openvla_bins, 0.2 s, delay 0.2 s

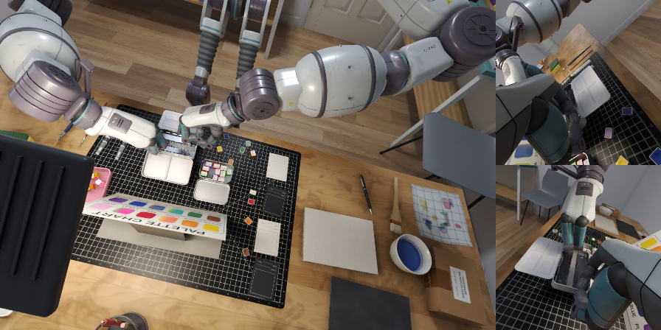R -263 -51 656, -4 31 95, 95 30 -5, 0, tips 24 49 133, 28 66 135, 9 56 78. L -143 -57 683, -26 61 75, 96 22 16, 0, tips 24 -49 133, 28 -66 136, 9 -56 79. Base. Camera 654, 17 -46 -87

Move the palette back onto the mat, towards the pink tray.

122 134 140 127 128 128 0 128 128 128 128 128 128 128 128 128 122 133 140 128 128 128 0 128 128 128 128 128 128 128 128 128 128 128 128
